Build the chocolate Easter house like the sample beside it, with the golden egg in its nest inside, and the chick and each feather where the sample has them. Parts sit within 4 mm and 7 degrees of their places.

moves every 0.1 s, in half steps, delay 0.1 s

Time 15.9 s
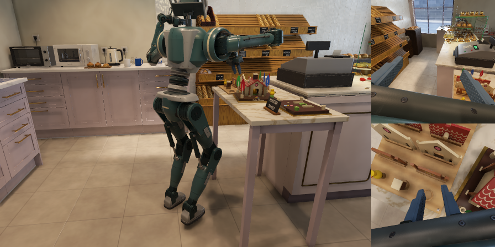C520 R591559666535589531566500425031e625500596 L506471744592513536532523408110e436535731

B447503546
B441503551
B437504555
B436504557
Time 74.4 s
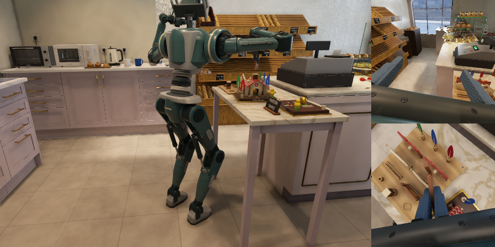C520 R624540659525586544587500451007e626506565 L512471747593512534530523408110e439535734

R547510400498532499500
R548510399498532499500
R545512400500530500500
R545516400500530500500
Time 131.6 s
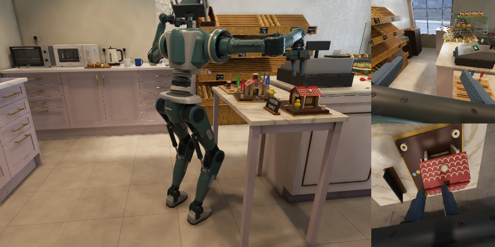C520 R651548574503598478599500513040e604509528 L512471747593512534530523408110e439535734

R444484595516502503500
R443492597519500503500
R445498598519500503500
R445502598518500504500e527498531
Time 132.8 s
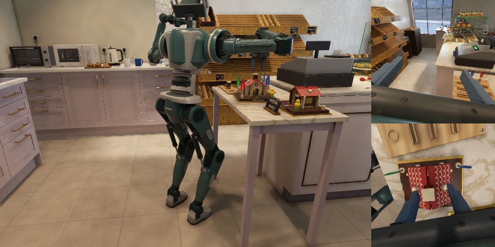C520 R615549635499599516599500512052e621509552 L512471747593512534530523408110e439535734

R447522594516500503500
R448528593516500503500e521508575
R449532591517500502500
R449534591518500500500
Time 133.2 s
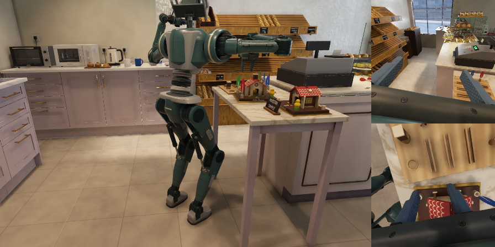C520 R603554656497596527599500511052e627511568 L512471747593512534530523408110e439535734

R450540589517500502500
R452544588517500502500
R453546586517500502500
R454544584515500501500e492532574
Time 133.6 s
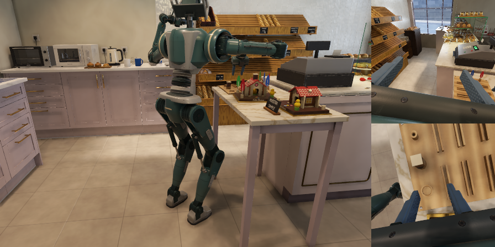C520 R592563676495592539599500512052e629516586 L512471747593512534530523408110e439535734

R460540572513500500500e489528564
R469532558511500501500e490524548
R481522539509500500500
R489514523
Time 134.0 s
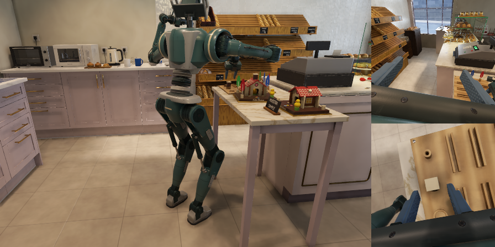C520 R583571690494588547599500512052e627523600 L512471747593512534530523408110e439535734

R497506512
R501502503502500501500
hold
hold
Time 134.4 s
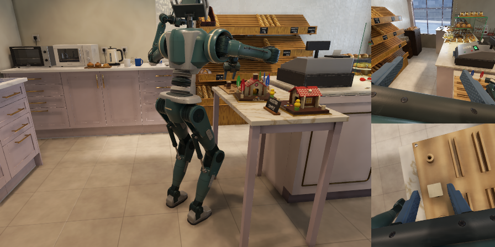C520 R582572692494587549599500512052e626524602 L512471747593512534530523408110e439535734

R500500500
hold
R499508502
R503522504
R502532505
R501530507
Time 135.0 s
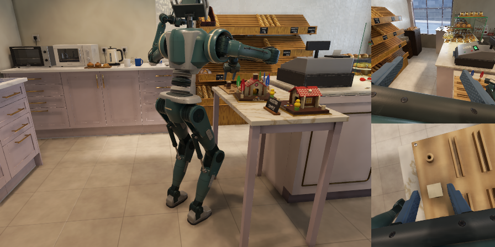C520 R583575693494587548599500512052e625527603 L512471747593512534530523408110e439535734

R499522506
R498514504
R499508502
hold
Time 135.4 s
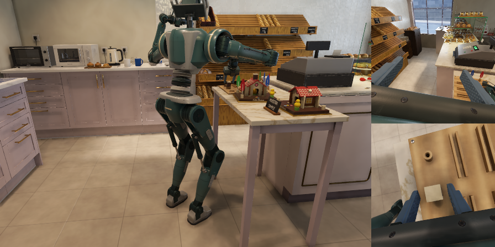C520 R583579694494587549599500512052e625528603 L512471747593512534530523408110e439535734

hold
R500500500500500500475
hold
hold
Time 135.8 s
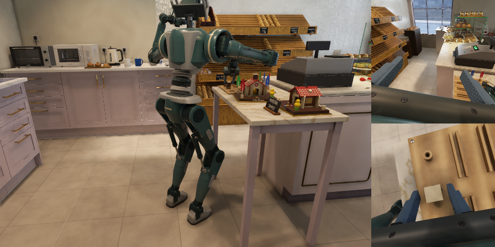C520 R583580694494587549599500512043e625529603 L512471747593512534530523408110e439535734

hold
hold
hold
R500496500
R501480498
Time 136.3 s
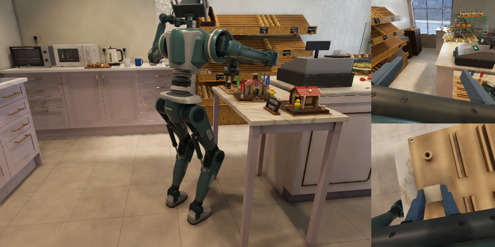C520 R583580694494587548599500512029e625529603 L512471747593512534530523408110e439535734

R506462492
R519452469
R534446445
R542440432
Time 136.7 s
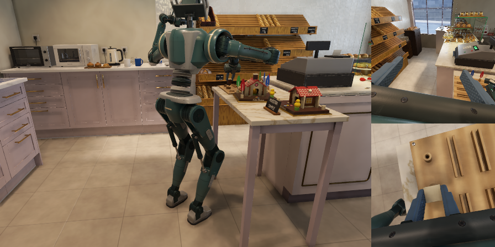C520 R584573691494587549599500512029e626525600 L512471747593512534530523408110e439535734

R545438426e511458410
R545436426e504456411
R545438426
R546440425
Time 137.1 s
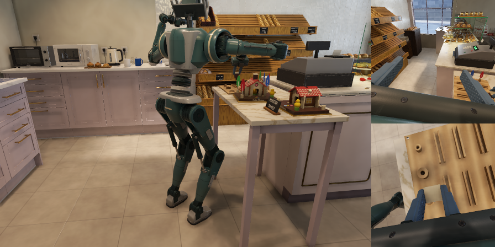C520 R594559675495587549599500512029e629517581 L512471747593512534530523408110e439535734

R548444421
R549452417
R553460415
R554468413
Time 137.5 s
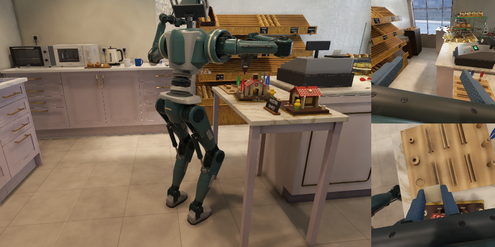C520 R605547658495587549599500512029e625512559 L512471747593512534530523408110e439535735

R555474411
R555480411
R556484409
R557488407
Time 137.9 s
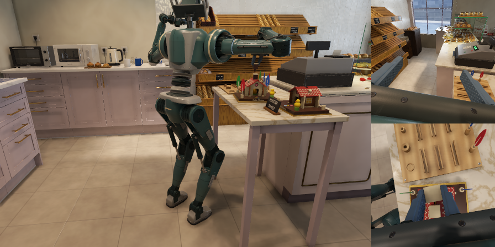C520 R617541639494587549599500512029e614510539 L512471747593512534530523408110e439535735

R556490409
R556494409
R557498407
R557502407
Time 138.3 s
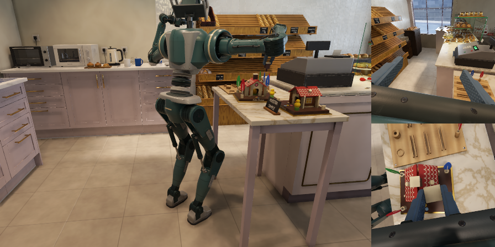C520 R629538618494587549599500512029e601509525 L512471747593512534530523408110e439535734

R556504409e468502475
R556510409e473506482
R556514409
R554518408
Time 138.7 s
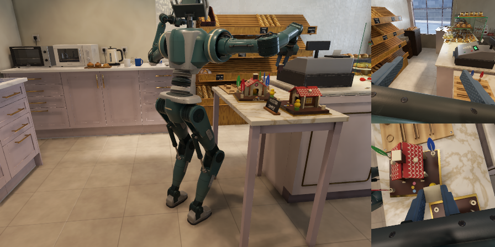C520 R641539598494587549599500512029e592509519 L512471747593512534530523408110e439535734

R556520409498498499500
R555524411
R553526415
R546522425
